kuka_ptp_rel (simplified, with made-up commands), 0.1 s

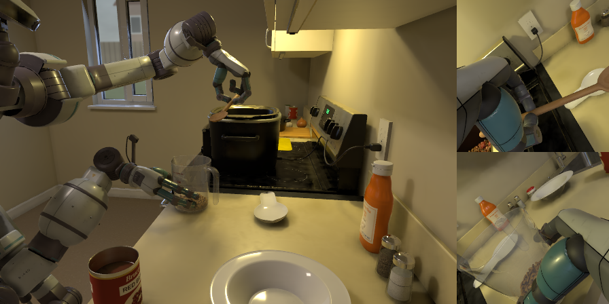R joints 37 5 -57 128 -53 -93 125, 575 103 50, 82 43 -39, 46 -89 0, 119, tips 21 -14 152, 30 130 154, 6 130 154. L joints 135 59 -89 116 76 -84 55, 692 247 294, -4 6 -100, -100 1 4, 0, tips 24 -45 133, 28 -68 135, 9 -55 79. Torso joints 446. Camera 820 -719 393, -14 96 -26, 99 15 0

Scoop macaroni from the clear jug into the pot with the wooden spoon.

R: PTP_REL {A1 0.18, A2 -0.28, A3 0.23, A4 -0.69, A5 0.14, A6 0.37, A7 0.17}
L: PTP_REL {A1 0.32, A2 0.13, A3 0.17, A4 0.52, A5 0.07, A6 -1.17, A7 1.59}
